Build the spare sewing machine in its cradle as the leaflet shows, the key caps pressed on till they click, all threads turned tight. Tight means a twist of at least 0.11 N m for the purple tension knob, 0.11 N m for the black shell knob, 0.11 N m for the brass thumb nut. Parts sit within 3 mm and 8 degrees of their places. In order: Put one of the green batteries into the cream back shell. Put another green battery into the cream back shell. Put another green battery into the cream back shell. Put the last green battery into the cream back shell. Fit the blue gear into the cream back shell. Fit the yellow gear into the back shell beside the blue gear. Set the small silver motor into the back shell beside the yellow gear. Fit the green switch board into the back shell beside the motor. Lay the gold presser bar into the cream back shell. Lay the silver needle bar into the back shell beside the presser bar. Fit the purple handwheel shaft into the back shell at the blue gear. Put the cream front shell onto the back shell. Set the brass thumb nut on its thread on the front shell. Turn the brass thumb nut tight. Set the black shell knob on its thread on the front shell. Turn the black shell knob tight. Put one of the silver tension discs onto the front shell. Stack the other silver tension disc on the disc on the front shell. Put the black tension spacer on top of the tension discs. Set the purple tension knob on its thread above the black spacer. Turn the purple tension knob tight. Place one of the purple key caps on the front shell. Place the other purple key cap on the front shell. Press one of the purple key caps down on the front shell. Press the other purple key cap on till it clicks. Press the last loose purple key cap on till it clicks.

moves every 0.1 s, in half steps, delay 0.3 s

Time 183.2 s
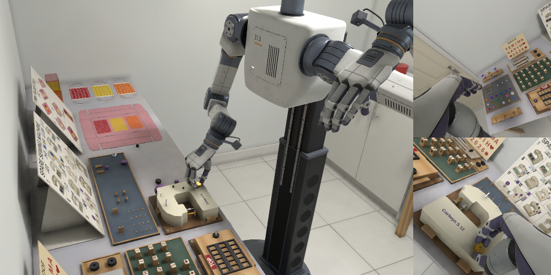C528 R495695534501600500416501446013t512535623i524562624m506563624r490543555l478542551e512659630 L567578430500600500585500553096t515512623i521394624m504394625r487393622l472396602e643589452

R496500497500522500500t510519493i498493498m500495498
R496500497500520500500
R496500497500520500500
R496500497500520500500
R496500497501530502500t511520493i499492497
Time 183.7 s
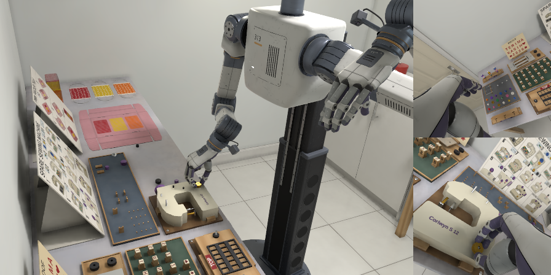C528 R495695535500600500405500470012t512534623i523563625m506560623r490543555l478542551e519661624 L567578430500600500585500553096t515512623i521394624m504394625r487393622l472396602e643589452

R496500497501542502500
R495500496500540500500
R497500495500530500500t512520492i498491497m500499500
R496500493500522500500t513519492
R495500494498520501500t513520492e507502478
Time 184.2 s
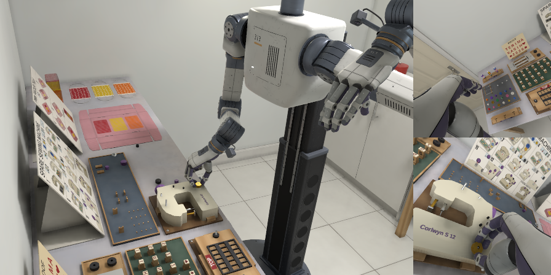C528 R495695535500600501400500494011t512535623i524564624m506558622r490543555l478542551e527662618 L567578430500600500585500553096t515512623i521394624m504394625r487393622l472396602e643589452

R495500494498518501500
R494500496501520502500t508520492
R494500496501530502500
R493500495500544500500e513498455
R494500496500552500500e493498452
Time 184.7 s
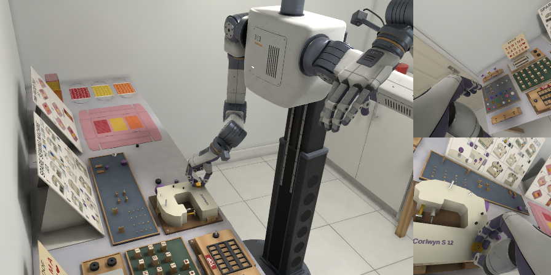C528 R495695535500600500401500512012t516534623i523564624m506559623r490543555l478542551e530662613 L567578430500600500585500553096t515512623i521394624m504394625r487393622l472396602e643589452

R494500496500552500500e481498454
R492500497501536502500t512520492
hold
hold
R492500497498502501500
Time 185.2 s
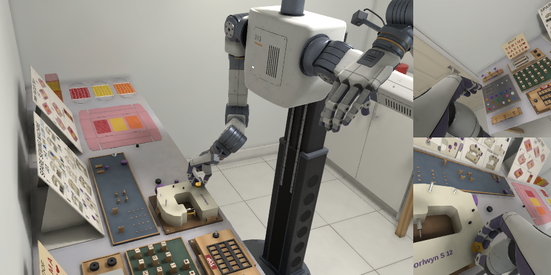C528 R495695535501600501411500546012t512535623i524564624m506560623r490543555l478542551e530662603 L567578430500600500585500553096t515512623i521394624m504394625r487393622l472396602e643589452

R491500496
R497502499500500500500t513520492i498490497
hold
Rt513519492m500497499
Rm500498499
